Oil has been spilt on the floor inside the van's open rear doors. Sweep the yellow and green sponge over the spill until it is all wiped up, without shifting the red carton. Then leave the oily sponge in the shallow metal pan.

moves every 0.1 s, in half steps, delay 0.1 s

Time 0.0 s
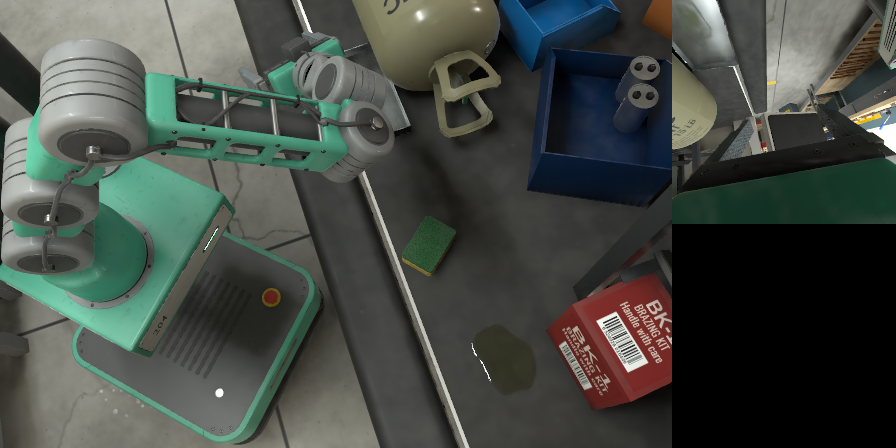C569 R452708404451558565417491445110e426625333

hold
R506502496505502493500
R513508488510506485500
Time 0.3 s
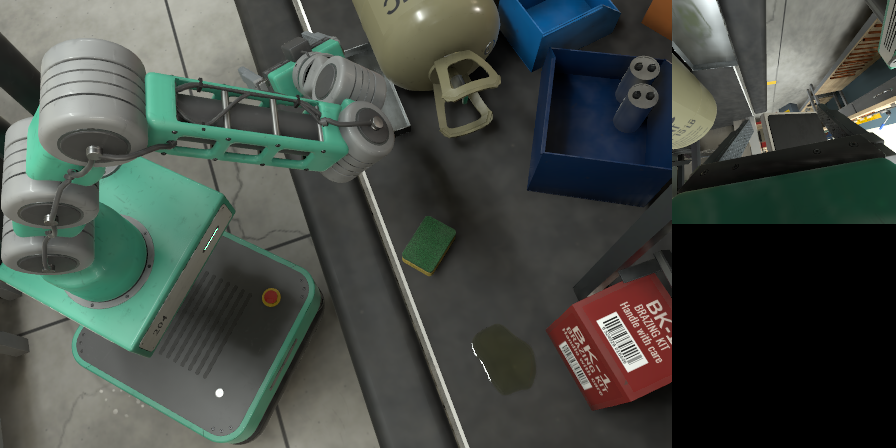C569 R452708404452558566416493446110e425624332

R526514478517514468500
R538522467521520450500
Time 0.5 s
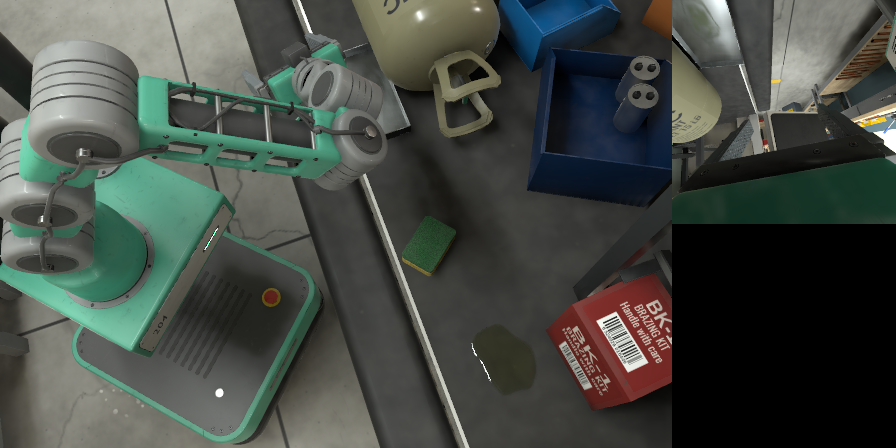C569 R454710402460558571414503449110e422622330

R549530455520524431500
R561538442515528416500
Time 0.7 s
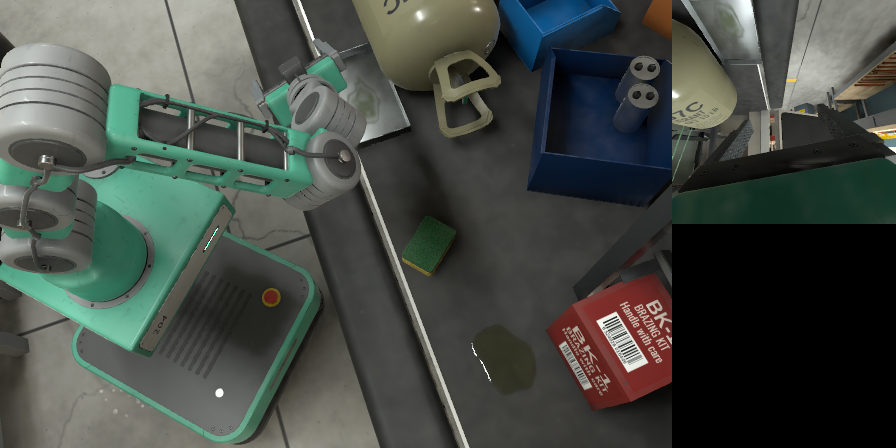C569 R459712398479559578413526457110e414618327

R565542435501530408500
R569546430484530406500
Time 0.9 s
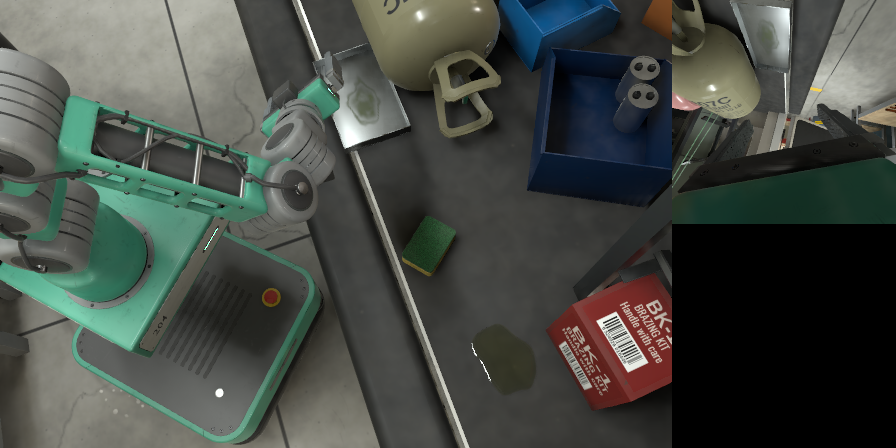C569 R465716392505559581421552467110e405614325

R569550426468530411500
R567552420453530416500
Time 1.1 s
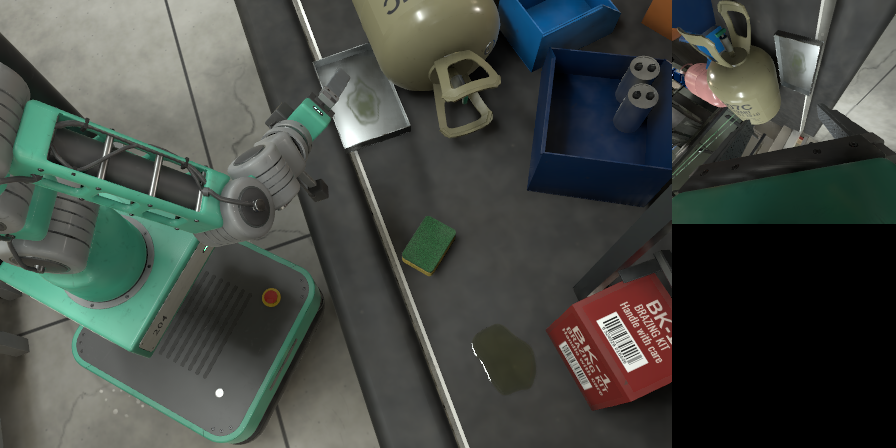C569 R472721385531560573437571468110e396612325

R564556417438530427500
R561558412426530436500
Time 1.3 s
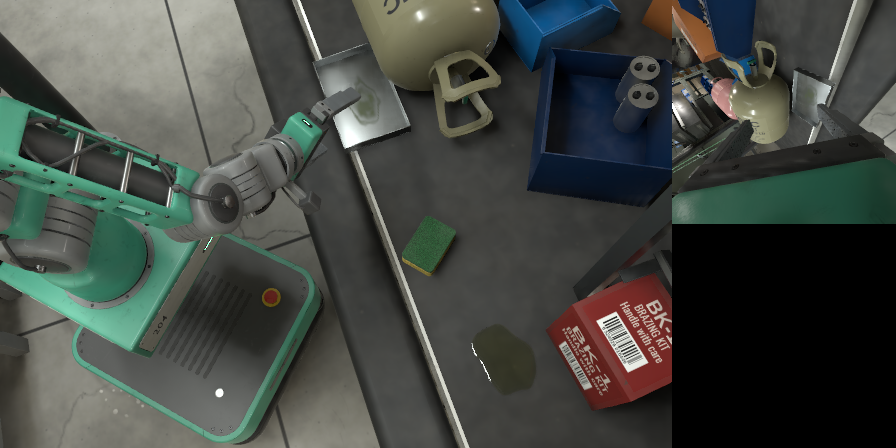C569 R478727377554562557453578459110e390611327

R559556413420528451500
R555554416417528464500
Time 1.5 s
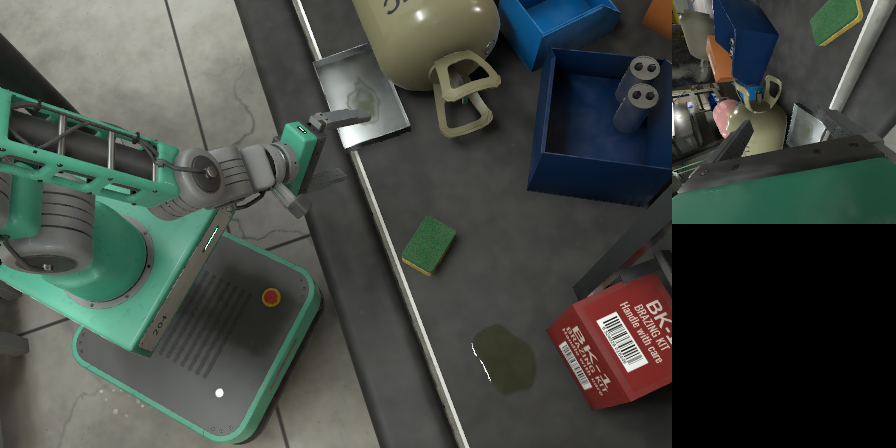C569 R484733368569563535462573443110e390612329

R555550418412528479500
R555552416407528492500
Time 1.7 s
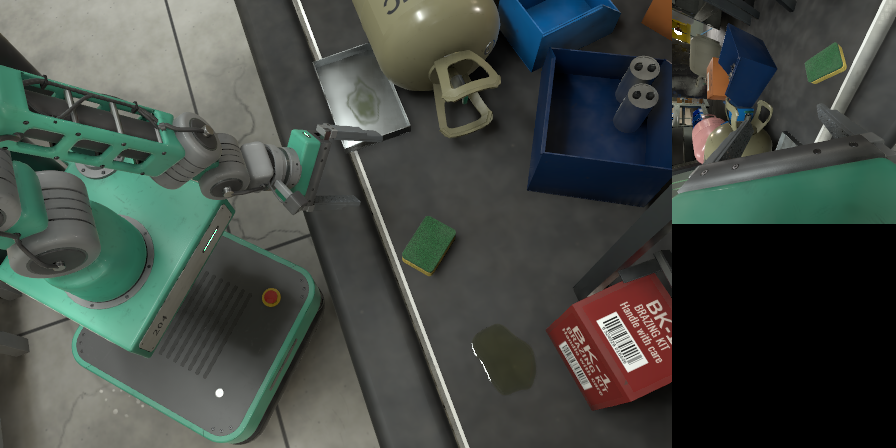C569 R489739360576564511462557428110e396614336

R548554418408528506500
R539554425418526518500
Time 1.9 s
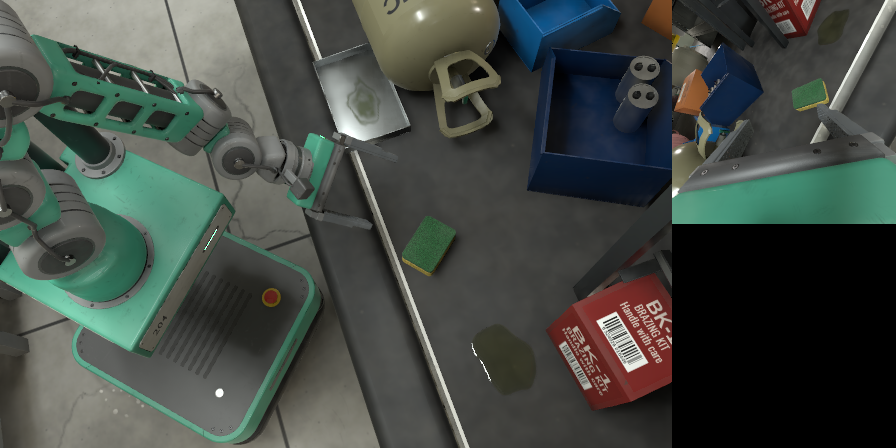C569 R494744351575565484455532417110e405619348

R530550439438522522500
R523540455464516516500
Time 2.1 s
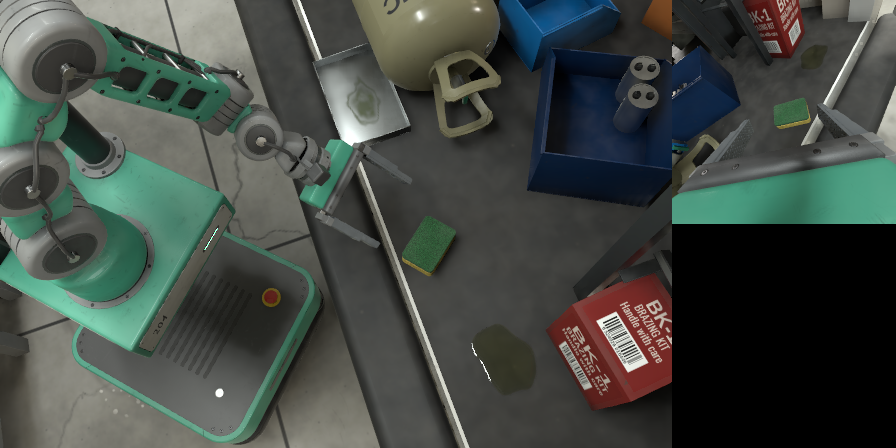C569 R497749344568564464447509416110e413626356

R515530471482508508500
R510516485
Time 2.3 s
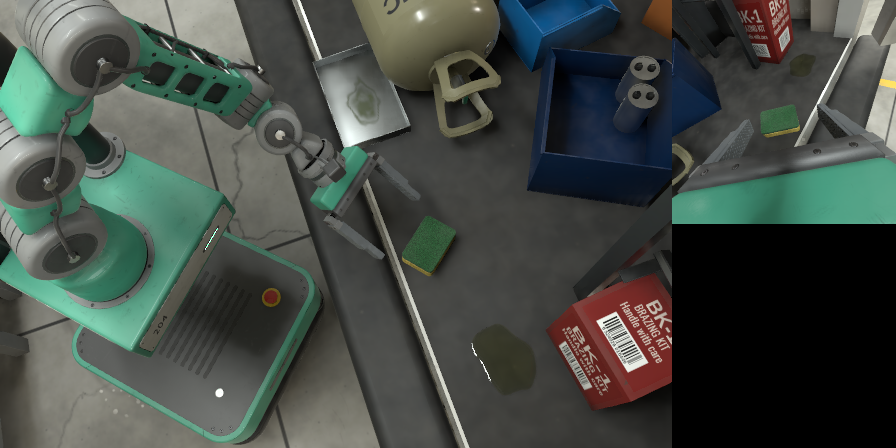C569 R499752341564564457444501417110e417630358

R505510493
hold
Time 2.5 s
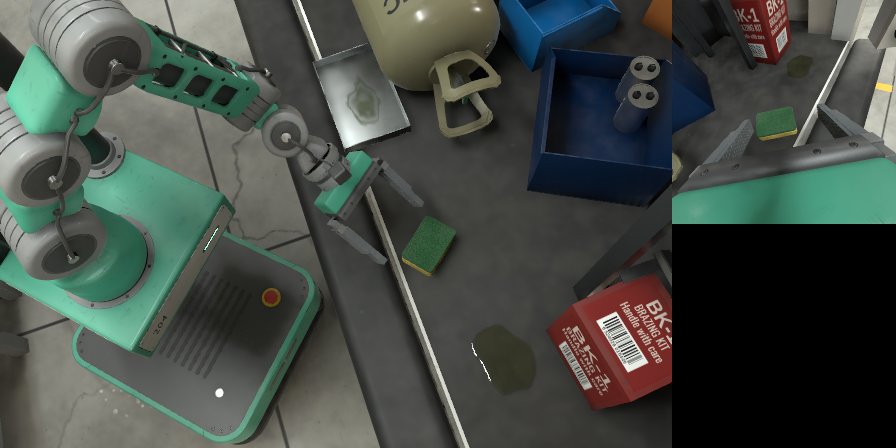C569 R499753340564563456444500417110e418631359

hold
hold
